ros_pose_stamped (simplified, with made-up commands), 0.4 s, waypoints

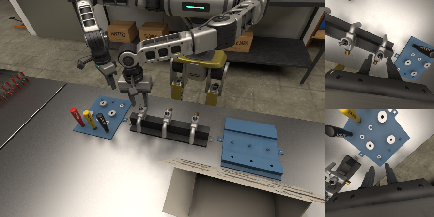R 434 -275 1002, -1 0 -100, -47 -88 1, 30. L 495 -94 1005, 0 0 -100, 29 -96 0, 40. Base. Camera 896 223 1498, -60 -33 -73, -40 91 -8
right_pose: {position: {x: 0.4336, y: -0.2751, z: 1.0023}, orientation: {x: 0.970, y: -0.242, z: -0.003, w: 0.003}}
right_gripper: {position: 0.0295}
left_pose: {position: {x: 0.4951, y: -0.0939, z: 1.0054}, orientation: {x: 0.989, y: 0.147, z: 0.001, w: 0.001}}
left_gripper: {position: 0.0399}
base: {forward: 0.0000, left: 0.0000, turn_left: 0.000}

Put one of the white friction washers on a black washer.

right_pose: {position: {x: 0.4272, y: -0.2667, z: 0.9167}, orientation: {x: 0.970, y: -0.242, z: -0.002, w: 0.002}}
left_pose: {position: {x: 0.4760, y: -0.0247, z: 1.0503}, orientation: {x: 0.989, y: 0.147, z: 0.001, w: 0.002}}
